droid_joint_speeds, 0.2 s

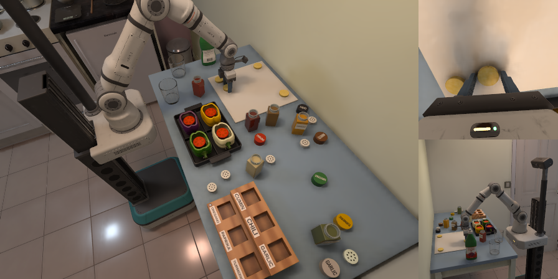R joints 2 37 101 0 42 6, 604 -17 24, 0 0 -100, -13 -99 1, 56. Torso joints 605. Base. Camera 195 -772 787, 19 53 -83, 90 -43 -7

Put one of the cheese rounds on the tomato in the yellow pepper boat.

[0.01, 0.00, 0.00, 0.03, -0.01, -0.03, 0.59, 0.000, 0.000, 0.000, 0.00]
